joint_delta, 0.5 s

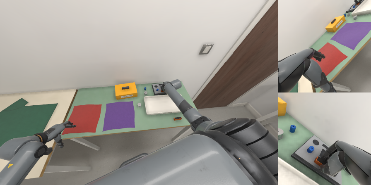R joints 9 31 -3 73 20 -44 18, 588 -479 41, 4 -2 -100, 96 -27 4, 11, tips 16 32 123, 25 59 125, 6 60 124, -14 42 56. L joints -22 58 -8 125 48 -48 1, 429 327 129, -1 1 -100, -90 44 2, 96, tips 17 13 122, 29 -106 123, 6 -107 125, -13 -41 67. Torso joints 770. Base. Camera 121 -28 739, 59 -23 -78, -36 -93 0

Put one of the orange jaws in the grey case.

R499500500501500499500512t500493500i501508500m500507500r500499500 Lt500500500m500500500r500500500
